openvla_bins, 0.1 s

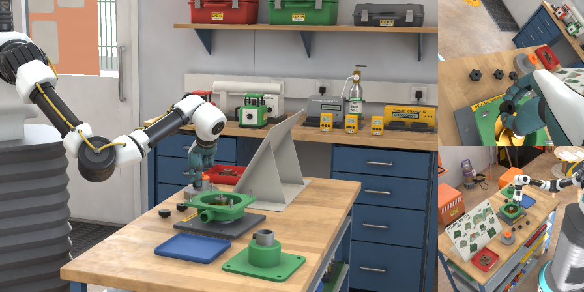R -63 101 1869, -1 98 21, -22 -20 95, 18, tips 15 29 124, 24 62 125, 6 63 125, -10 43 56, -22 41 51. Base. Camera 615, 1 -98 -20

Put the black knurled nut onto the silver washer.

142 128 130 128 119 126 10 128 128 128 128 128 128 128 128 128 128 128 128 128 128 128 128 128 128
